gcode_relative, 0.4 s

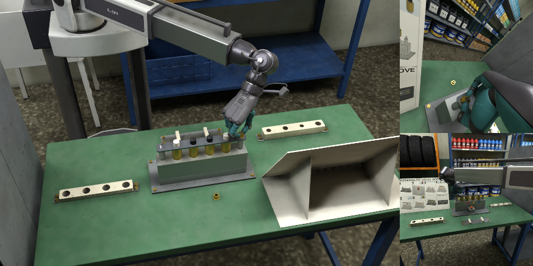R 642 431 147, 1 1 -100, 55 -84 0, 0, tips 17 34 105, 19 61 105, 7 32 71, -8 28 66, -17 31 57. Base. Camera 1531 130 1014, -72 14 -68, 21 98 -1

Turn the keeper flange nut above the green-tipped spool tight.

G91 G1 X2.3 Y-0.4 Z0.4 A-0.3 B-0.2 C50.2 S3.4
M100 (thumb) -0.1 -4.2 0.2
M100 (index) -1.2 3.8 0.5
